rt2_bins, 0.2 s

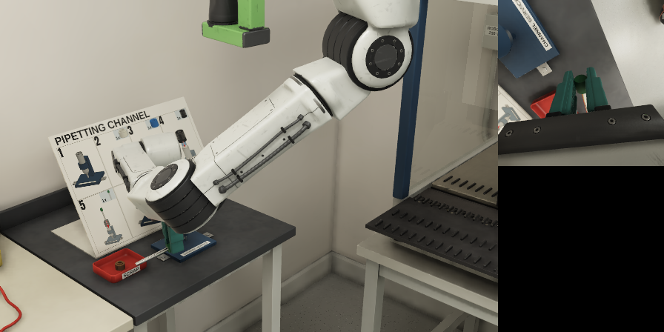R 760 91 77, -1 -8 -100, -98 19 0, 19. Base. Camera -356 832 840, 70 -60 -40, -65 -76 0

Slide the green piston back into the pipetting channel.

0 131 123 162 84 137 135 221 128 128 128
